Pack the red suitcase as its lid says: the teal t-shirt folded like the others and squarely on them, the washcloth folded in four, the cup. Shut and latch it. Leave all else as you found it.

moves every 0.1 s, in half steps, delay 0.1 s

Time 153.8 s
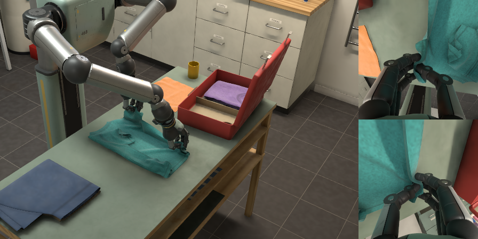C534 R515780618535590527549458576000t500495642i523502644m500513648r477501644e420684597 L463766660511598515437519424000t500505642i523497644m500487648r477498644e492657699

R502498508 L504498508 B500497500
R502498508 L504498508 B500496500
R504498510 L504498510 B500495500
R506498512 L504498512 B500494500
R506498514 L506498514 B500493500
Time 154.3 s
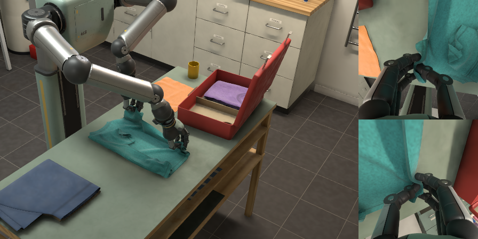C534 R515780618535589527549457576000t500495642i523502644m500513648r477501644e420684596 L463766660511598515437519424000t500505642i523497644m500487648r477498644e492657699

R508498514 L508498516 B500493500
R508498516 L510498516 B500492500
R510498518 L510500518 B500491500
R510498520 L510500520 B500490500
R512498520 L512498520 B500489500
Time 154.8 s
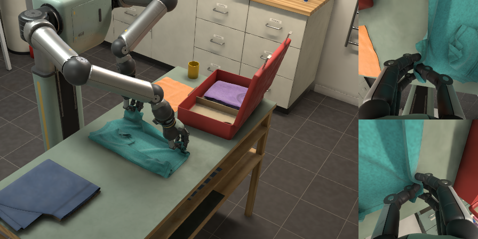C534 R515780618535590527549458576000t500495642i523502644m500513648r477501644e420685595 L463766660511598515437519424000t500505642i523497644m500487648r477498644e492657698

R512498522 L514498522 B500488500
R512498522e520500516 L514498524502498500500 B500488500
R514498524e520500518 L514498524 B500487499
R516496526e522500520 L514498524500500500500 B500486499
R514498526 L514498526 B500486500
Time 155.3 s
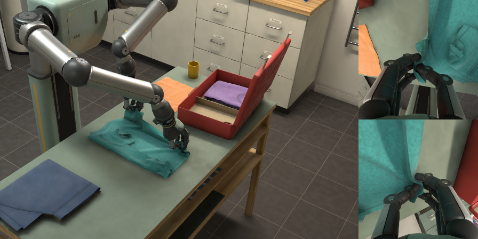C534 R515780618535590527549458576000t500495642i523502644m500513648r477501644e420685592 L463766660511598516438519424000t500505642i523497644m500487648r477498644e493656697

R514498526 L514498526 B500485500
R516498528 L518498528 B501485500
R518498528 L516500528 B501484500
R518500528 L518500530 B500484500
R516498530 L518498530 B500483500
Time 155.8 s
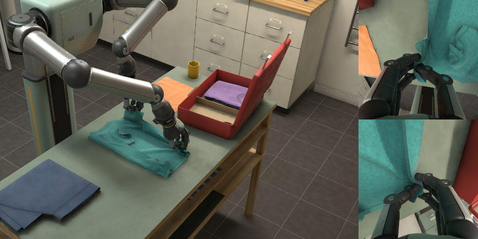C534 R515780618535590527549458576000t500495642i523502644m500513648r477501644e420686590 L464766660511598516438519424000t500505642i523497644m500487648r477498644e493655696

R516496530 L516498530 B500483500
R518498532 L516498528 B500483500
R518498530 L518498530 B500483500
R518498530 L520498530 B500483499
R518498530 L518500530 B500483499
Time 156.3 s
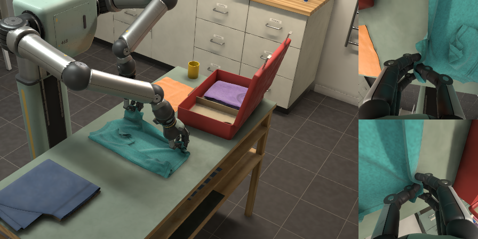C534 R515780618535590527549458576000t500495642i523502644m500513648r477501644e420687589 L464766661511598516438519424000t500505642i523497644m500487648r477498644e492654696

R518498532 L518500530 B500483500
R518496532 L518498530 B500483500
R516498530 L518498530 B500483500
R516498528 L516498530 B500483500
R516498528 L516498528 B500483500
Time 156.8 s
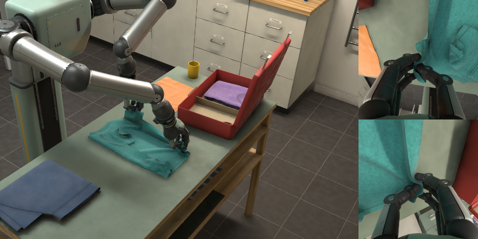C534 R515780619535590527549458576000t500495642i523502644m500513648r477501644e420688589 L464766661511598516437519424000t500505642i523497644m500487648r477498644e491653697

R516498528498498500500 L516498526e512494530 B500484500
R516498526 L516498526e508494526 B500484500
R516498526 L516498528e510498528 B501484500
R514498526 L514498526e510498528 B501485500
R514498524 L514500524e508498526 B500486499
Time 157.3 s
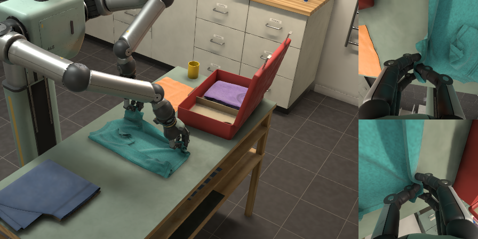C534 R515780619535590527549458577000t500495642i523502644m500513648r477501644e420689590 L464766661511598516437519424000t500505642i523497644m500487648r477498644e489652697

R512498524 L514500524e508498526 B500486499
R510496524500500498500 L512498522500498500500 B500487500
R510496522 L510496520 B500488500
R512498520 L510498520 B500488500
R510498520 L512498520 B500488500
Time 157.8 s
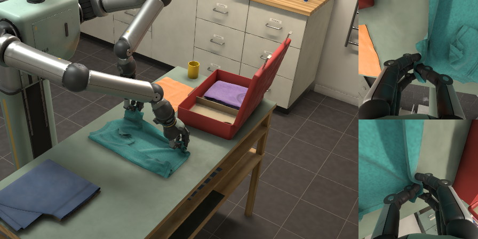C534 R515780619535590527549458577000t500495642i523502644m500513648r477501644e418690592 L463766661511598516438519424000t500505642i523497644m500487648r477498644e486652698

R508498516 L510498516 B500490500
R506498514 L508498514 B500491500
R506496514 L508498514 B500491500
R506496514 L506498514 B500492500
R504498512 L504498512 B500493500
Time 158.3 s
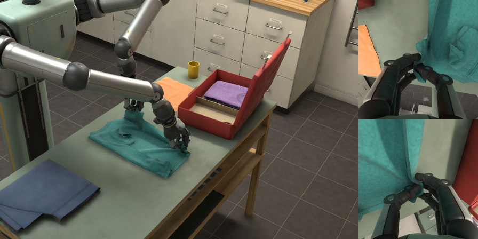C534 R516780619535590527548458577000t500495642i523502644m500513648r477501644e418691596 L464766661511598516438519424000t500505642i523497644m500487648r477498644e484652700

R502498510 L504498510 B500494500
R500498508 L502498508 B500495500
R498498504 L502498506 B500496500
R498498506 B500497500
R498496504 L500498502
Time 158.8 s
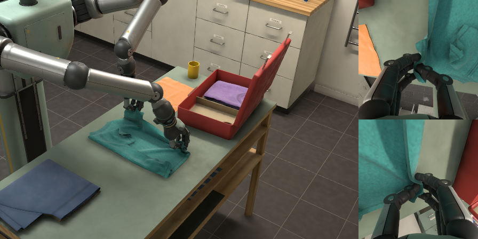C534 R516780619535590527548458577000t500495642i523502644m500513648r477501644e417692598 L464766661511598516438519424000t500505642i523497644m500487648r477498644e483652700

hold
hold
hold
hold
hold
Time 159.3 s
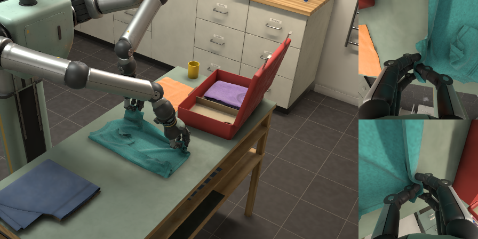C534 R516780619535590527548458577000t500495642i523502644m500513648r477501644e417692599 L464766661511598516438519424000t500505642i523497644m500487648r477498644e483652700

hold
hold
R492498498502500498500 L494498494502498498500
R490496496504500496500 L488498488504496496500
R488496490506502496500 L484498480506494494500
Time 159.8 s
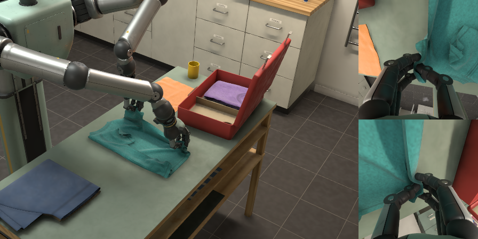C534 R516780619536589528548456576000t500495642i523502644m500513648r477501644e416692595 L463766660512598517439521423000t500505642i523497644m500487648r477498644e483652697

R488496490508502496500 L482498478508494492500
R488498490508502496500 L480500476508492492500
R488496490508502494500 L480500474508490490500
R488496490510502494500 L478500472508490490500
R488498490510502494500 L476500468510490490500e466492422
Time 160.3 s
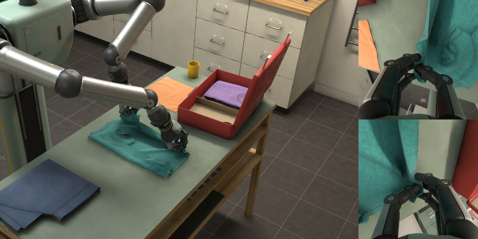C534 R514779616540585533548450572000t500495642i523502644m500513648r477501644e413692585 L459766654517595525447530421000t500505642i523497644m500487648r477498644e480652684

R488498488510502494500 L474502466510490488500e452484412
R486498488510502494500 L474504466510488486500e446488412
R488498488510502494500 L474508466510488486500t500491496e444498416
R490498490512502494500t500509496 L474514464510488486500e446514420
R490500490512502494500 L474518466508488486500e450526430
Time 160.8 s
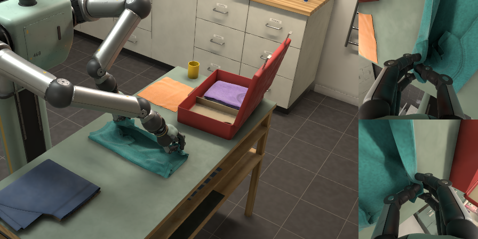C534 R511779613546579541546439565000t500496642i523502644m500513648r477501644e407696573 L452768644525589537461544419000t500504642i523497644m500486648r477498644e464651657

R490502490510502496500 L476518470508488486500m500514495r500501500
R492502490508502496500 L478518474508490486500
R492502492508500496500m500486495 L480518476506490488500i500502500
R490502494508500496500 L484518480504492488500t500491496
R492502494508502496500 L488518484506494490500
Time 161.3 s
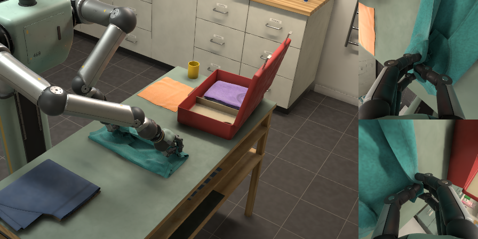C534 R509780610549573547544433559000t500496642i523502644m500514648r477501644e402700568 L447774636532583546475554419000t500504642i523497644m500486648r477499644e452660643

R494504494508502496500 L488518486504494492500i500502499m500515495r500501499
R494504494506500498500 L490516488504494492500
R494504496504500498500 L492514492504496492500i500502499
R496500498504502498500 L494510494502498494500t500491495
L494504498
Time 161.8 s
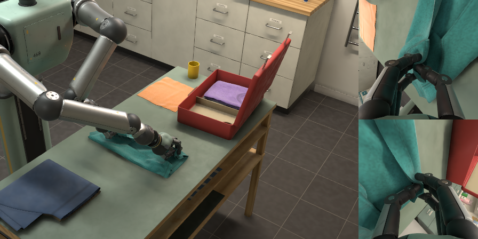C534 R508781608551570550543429555000t500496642i523502644m500514648r477501644e400702566 L445778633535579551482558421000t500503643i523498644m500486649r477500643e446666638

Rr500499500
hold
hold
L498502500
Rt500509496 L496506496
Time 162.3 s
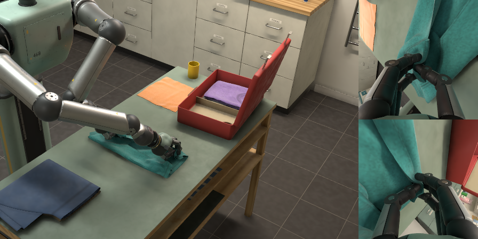C534 R508781608552569550543428555000t500496642i523502644m500514648r477501644e400703565 L445778633535579551483559421000t500503642i523498644m500486649r477500643e445667637

L496506496
Ri500498500 L496504498
hold
R500498504
R500496504t500505497i500501500m500488495r500502500 L500498506t500495497i500499500m500512495r500498501
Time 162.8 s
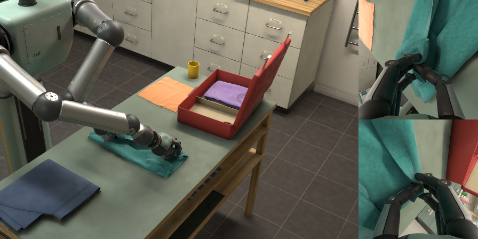C534 R508781608552569550543428555000t500496643i523501644m500514649r477501644e400703565 L444779632535579551483559421000t500503642i523498644m500486649r477500643e444668636

R500494504t500499500i500504501m500491497r500505502 L500496508t500502501i500496502m500509497r500494503
R502494506t500491502i500510502m500497498r500511503 L500494508t500510502i500490502m500502497r500489503
R502492506t500493502i500507502m500495498r500507502 L500494506t500507502i500494502m500505497r500493502
R502492506t500490502i500507501m500498498r500507501 L500494508t500510502i500492501m500501498r500493501
R500494506i500503500m500498498r500502500 L500494508i500497500m500501499r500497500
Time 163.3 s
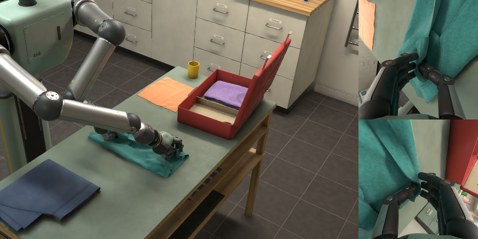C534 R509780609552569550543428555004t500490644i523509646m500511647r477509646e400703566 L444779633535579551483558421004t500510644i523491646m500489646r477491646e445667637

R500496506t500493501i500505500m500503499r500505500 Lt500506500i500495500m500496500r500495500
R498496502498500500500t500493500i500507500m500507500r500507500 Lt500506500i500493500m500493500r500493500
R496496500494500504500t500495500m500507501 L498498498496500504500
R494498496490500508500t500497500m500505501 L496500496492500508500i500496500
R494498494484500510500 L494500492486502512500
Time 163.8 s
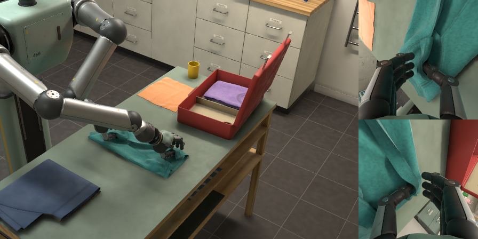C534 R509779609550572548545431557018t500481645i523517646m500516646r477517646e401701566 L444778633534580549482557420018t500519645i523483646m500483646r477483646e446666638

R490498492478500514500 L490500490482504514500
R488496488476500516500 L490500486480506516500
R488498486474500516500 L490500484480506518500
R486498484472500516500 L488500482480506518500
R488496486474500516500 L488500484480506518500
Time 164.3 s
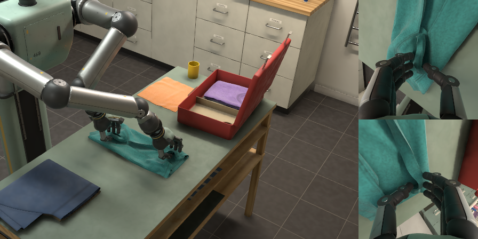C534 R507780606540586532553450569020t500480645i523518646m500518647r477518646e406694571 L442779629523591533471539413020t500520645i523482646m500482646r477482646e456662645

R488496486476500516500 L488500486482506516500
R488496486480500514500 L488498486484506514500
R488494486484500510500 L488496486486504510500
R486494486486500510500 L488494486488504508500
R488488488488500508500 L488490486492504508500
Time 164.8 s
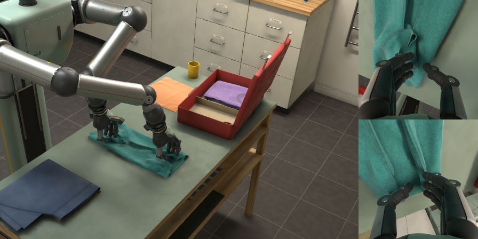C534 R503779601528595514558472577020t500480645i523518646m500518647r477518646e413687581 L438779624512598517462520410020t500520645i523482646m500482646r477482646e464660654

R488484488488498508500 L490486488492504508500
R488480488490498508500 L490484488492504506500
R488476488490498506500 L490482488494504504500
R488476486492498506500 L488478488494504504500
R486478488494498506500 L488478488496504504500
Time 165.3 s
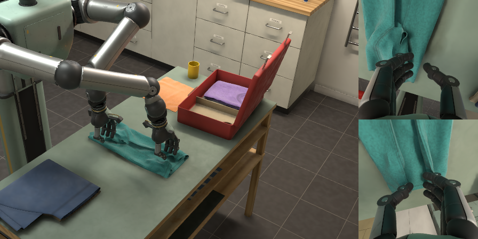C534 R501775598522597506558482580020t500480645i523518646m500518647r477518646e414683584 L436775620508599511458513410020t500520645i523482646m500482646r477482646e466658657

R492484492496500504500 L492486494498504502500
hold
hold
hold
hold
R494498502 L498498500
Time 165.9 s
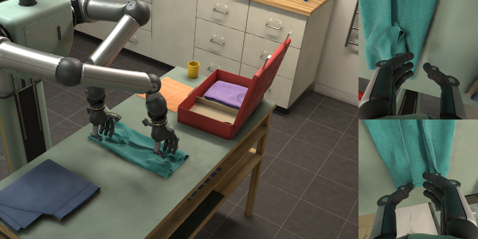C534 R500773596519598504558486580020t500480645i523518646m500518647r477518646e415681586 L435773619506599509455511411020t500520645i523482646m500482646r477482646e466656658

R492498500 L498498498
hold
hold
L496500500
hold
R496498500
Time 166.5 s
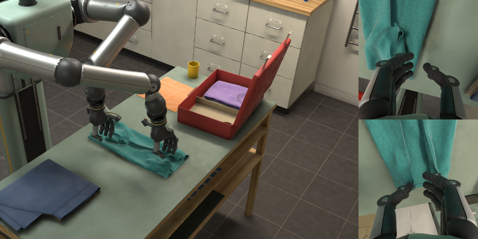C534 R500773596519598504558486580020t500480645i523518646m500518647r477518646e415681585 L435773619506599509455511411020t500520645i523482646m500482646r477482646e466656657

R494498498 B500501500
R492498496 B500503500
R492498492 B500505500
R490498490 L500498502 B500507500
R486498488 B500509500
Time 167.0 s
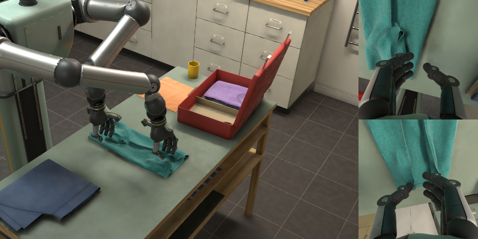C534 R500773595520598504558485580020t500480645i523518646m500518647r477518646e415681584 L435773619506599509456511411020t500520645i523482646m500482646r477482646e467656658

R484498484 B500510500
R484498482 B500512500
R482498478e492492480 B500513500
R482498478 B500514500
R480498478 B500515500
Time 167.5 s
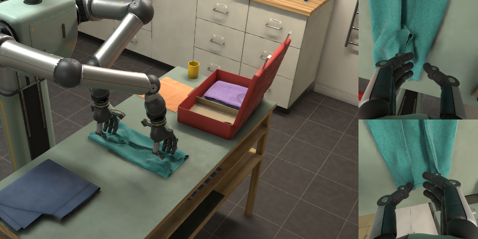C534 R499773595520598503558486580020t500480645i523518646m500518647r477518646e415679582 L439773625506599509456511411020t500520645i523482646m500482646r477482646e471656664

R478498478 B500516500
R480498474 B500516500
R480498474 B500516500
R480498478 B500515499
R480498478 B500515500
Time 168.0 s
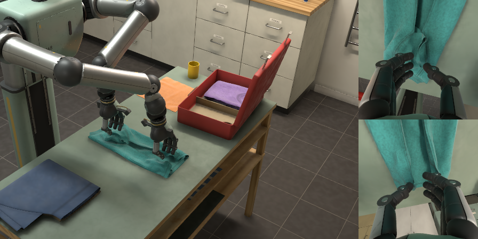C534 R500773596520598504558485580020t500480645i523518646m500518647r477518646e416678581 L444773631506599509455511411020t500520645i523482646m500482646r477482646e475656670

R482500478 B500514500
R484500482 B500512500
R486498484 B500510500
R486498486 B500509500
R488498488 B500508500
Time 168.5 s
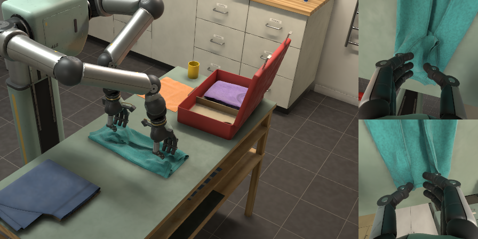C534 R500773596520598503558486580020t500480645i523518646m500518647r477518646e416678582 L448773637506599509455511411020t500520645i523482646m500482646r477482646e479656676

R492498492 B500506500
R494498496 B500503500
hold
hold
hold
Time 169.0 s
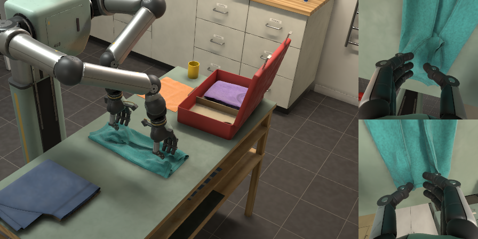C534 R500773596520598503558486580020t500480645i523518646m500518647r477518646e416678582 L449773639506599509455511411020t500520645i523482646m500482646r477482646e481656678

hold
hold
R498498498498494500500t500499500i500501500m500501500r500501500 L506498506498496500500t500501500i500499500m500499500r500499500
R496496494498486500500i500502500m500502500 L512496510496492500500t500502500i500498500m500498500r500498500
R496496492498482500500t500498500i500503500m500503500r500502500 L516496512496490502500
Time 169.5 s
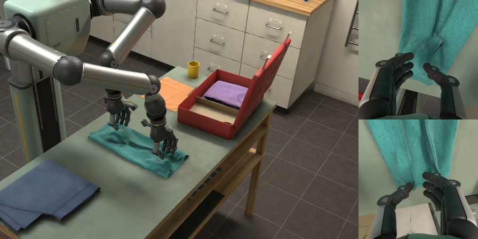C534 R499773595519598503556486582020t500480645i523518646m500518647r477518646e416677582 L450773640506599508457510410021t500520645i523482646m500482646r477482646e482656680

R496496490496480500500t500499500i500501500m500501500 L518496512496488502500r500498500
R498496488496478500500t500497500i500503500m500503500r500503500 L524496512494486502500t500502500i500499500m500498500r500498500
R498496488496476500500t500499500i500501500m500501500r500501500 L528496510494484502500i500498500r500498500
R496496486496474500500t500496500i500504500m500504500r500504500 L532496510494482502500t500502500i500498500m500498500r500498500
R494496486496472500500t500499500i500501500m500501500r500501500 L534496508494482502500
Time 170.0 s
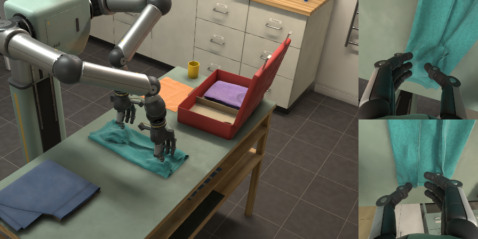C534 R499772592519598504540489591026t500478645i523521646m500521647r477521647e416676581 L456772642504600504467505406025t500522645i523480646m500479646r477479646e487656687

R494498484496470500500t500496500i500504500m500504500r500504500 L538496504492480502500t500503500i500498500m500497500r500498500
R496498486496468500500t500499500i500501500m500501500r500501500 L540496500492478502500t500502500m500498500
R498496486496468500500t500496500i500504500m500504500r500504500 L542496498494476502500t500503500i500497500m500497500r500497500
R496496486498468502500t500499500i500501500m500501500r500501500 L544496494494474504500i500498500m500499500r500498500
R496498486498468502500t500496500i500504500m500504500r500504500 L544498486494472504500t500503500i500497500m500497500r500497500
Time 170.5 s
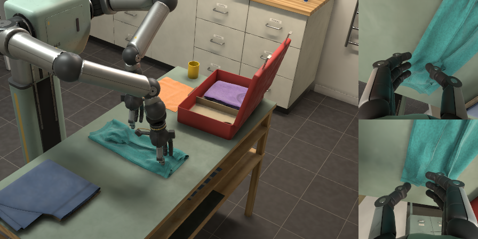C534 R498772587517598505509493599033t500474645i523525647m500525647r477525647e416673582 L468771642501600498489498401032t500525645i523476646m500476646r477476647e493657699

R498498490496466500500t500499500i500501500m500501500r500501500 L548498480494472504500t500502500i500499500m500499500r500499500
R498498492496468500500t500496500i500503500m500504500r500504500 L554500472496470504500t500503500i500497500m500497500r500497500
R500496492498468500500t500496500i500503500 L562500466496466506500t500501500i500499500m500499500r500499500e502512500
R500498494498468500500r500503500 L570500458496464506500t500503500i500497500m500497500r500497500
R502498496498468500500 L576498454496466504500t500501500i500499500m500499500r500499500
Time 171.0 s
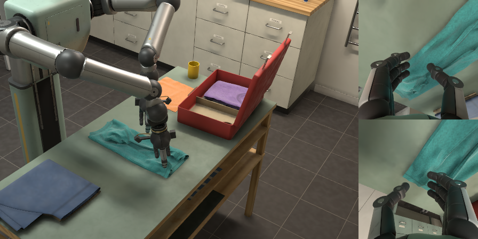C534 R499772584514599507478496598041t500470646i523529647m500529647r477529647e418672584 L483771635497600493519494402037t500528645i523474647m500473646r477474647e495661702

R502500498498468500500 L576500452496466504500t500503500i500497500m500497500r500497500
R502500498498470500500 L574500454496464506500t500501500i500499500m500499500r500499500
R502500498498472500500 L566500458498466504500t500502500i500498500m500498500r500498500
R502500498498472502500e518518528 L558500462498468504500
R500502498498472502500 L544500466500472502500e484522460
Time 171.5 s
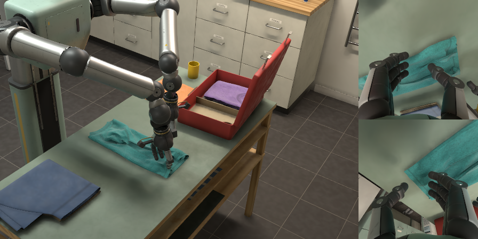C534 R500772583511599509451498587043t500469646i523530647m500530647r477530647e421673589 L503772622494599490549494413042t500530645i523471647m500471646r477471647e493667695

R500504502500474500500e516524524 L536502472500474502500
R500502500500476500500 L532500472500476502500
R498508500500476502500e518532532 L526508474502476504500
R500502500498478500500e516526528 L524504472504478502500
R498504502500480500500 L518506476504480502500
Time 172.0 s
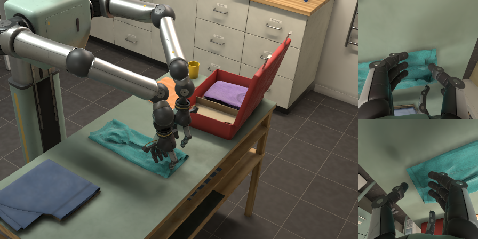C534 R501774583508599510433497575043t500469646i523530647m500530647r477530647e424676593 L513773615493599489567496426043t500531645i523470647m500470646r477470647e489672687

R498502500500482500500 L514504476502482504500
R498504502500484502500 L510508482502484504500
R498502502500486502500 L508504484502486502500
R498502504500486500500 L504504486502488502500
R496502502500488500500 L502502488502490502500
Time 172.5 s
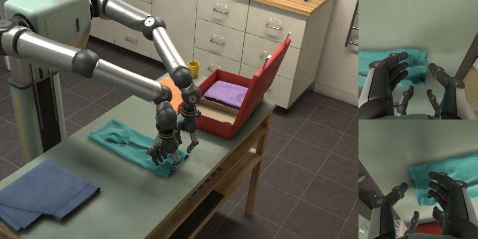C534 R502775583505599512422496562043t500469646i523530647m500530647r477530647e426680599 L517775609491599491579502438043t500531645i523470647m500470646r477470647e480679674

R496500502500490500500 L498502490502492500500
R496498502
R494498502 L496498502500498500500
hold
hold
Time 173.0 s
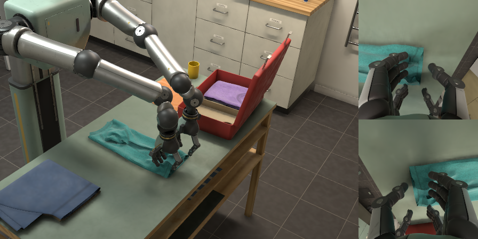C534 R502776583504599512417497556043t500469646i523530647m500530647r477530647e427681601 L518776606490599492582503443043t500531645i523470647m500470646r477470647e473684667

hold
hold
hold
R492498502
hold
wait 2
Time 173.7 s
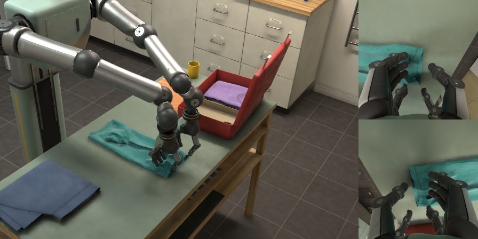C534 R502776583504599512418497557043t500469646i523530647m500530647r477530647e427681600 L518776606490599492582503443043t500531645i523470647m500470646r477470647e473684668

R494502502 L494502506
R494514502e502524506 L494514506e494526496
R494528504e502538504 L496528506e494540496
R494532502e502542504 L496532504e496542496
R496522502e502532506 L496520504e496528498
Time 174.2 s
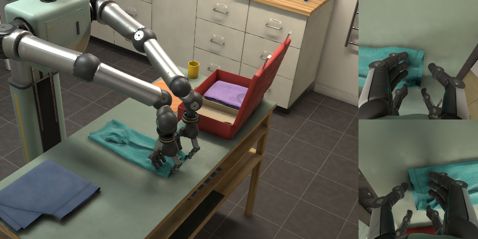C534 R502781583504599512418497557043t500469646i523530647m500530647r477530647e427684600 L518781606490599492582503443043t500531645i523470647m500470646r477470647e473688667

Re502518506 Le496516498
hold
hold
hold
hold
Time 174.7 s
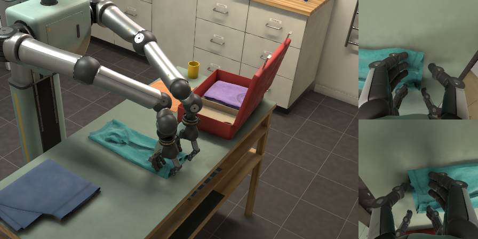C534 R502782583504599512418497557043t500469646i523530647m500529647r477530647e427687600 L518782606490599492582503443043t500531645i523470647m500470646r477470647e473691667

hold
Le500502498
Le508490508
L496498506e514484510
R494498502 Le510486510
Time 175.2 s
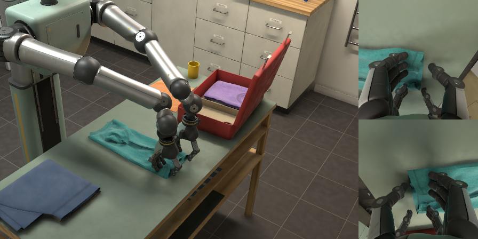C534 R502783583504599512418497557043t500469646i523530647m500529647r477530647e427687600 L518782606490599492582503443043t500531645i523470647m500470646r477470647e474690668

Le508486506
R494500500 L496500504e502494500
R494502500 L494502504502500500500e494502494
R496504502498500502500 L494506504e492510492
R496506502 L494508504502502500500e488516492
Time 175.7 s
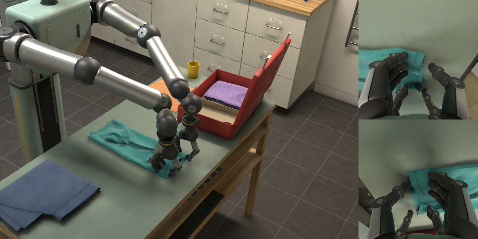C534 R502783583504599512418497557043t500469646i523530647m500529647r477530647e427687600 L518783606490599493582504443043t500531645i523470647m500470646r477470647e477685670

R496506502498500502500 L494508504502500500500e488520486
R494496502500500500500 L496498504500500500500
hold
hold
Rt500500499 L496498502
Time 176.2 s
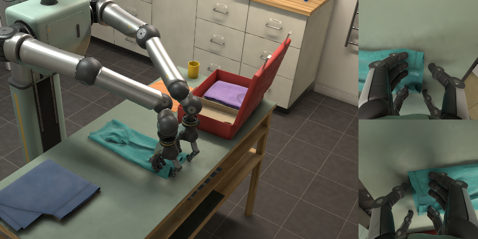C534 R502784583503599511418496557043t500469646i523530647m500530647r477530647e428689602 L517784606490599493582505443043t500531645i523471647m500470646r477470647e476686670

R496498502
hold
hold
R494500502502500498500 L496500504498500502500
R492502500504500496500 L496500504496500502500
